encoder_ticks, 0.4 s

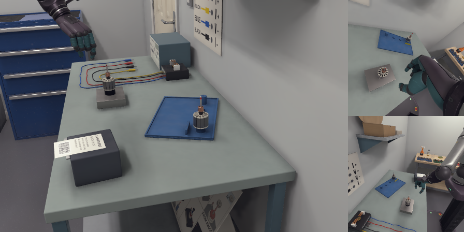R joints -25 23 19 110 -53 62 133, 451 191 189, 9 6 -99, 58 -82 0, 24, tips 15 19 124, 15 74 125, 6 43 74, -10 40 66, -22 39 59. Torso joints 767. Base. Camera 386 -955 469, 27 86 -42, 95 -32 -4
1759,2311,2269,3295,1441,2755,3556,24,15,19,124,15,74,125,6,43,74,-10,40,66,-22,39,59,767,0,0,2048

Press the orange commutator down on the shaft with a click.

1754,2242,2287,3327,1484,2786,3533,24,15,19,124,15,74,125,6,43,73,-10,40,66,-21,39,59,767,0,0,2048
